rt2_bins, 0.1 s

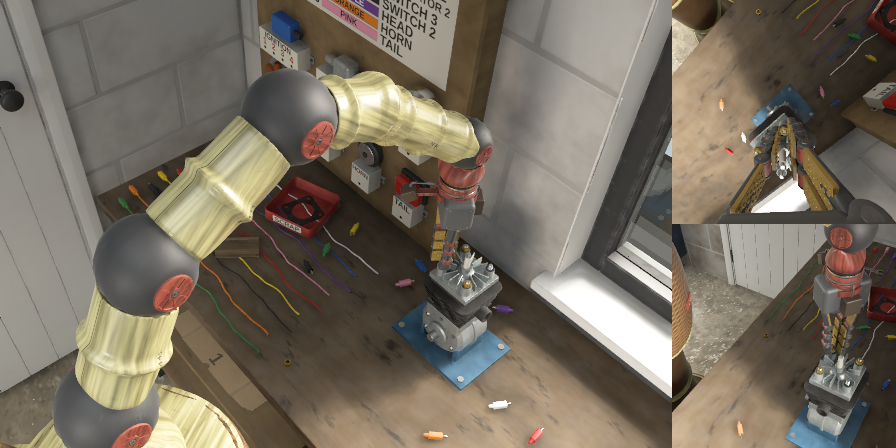R 599 -326 260, 1 0 -100, 94 34 1, 12. Base. Camera -320 -410 1306, 65 21 -73, 32 -95 2

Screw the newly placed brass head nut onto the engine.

0 128 128 128 128 128 84 242 128 128 128
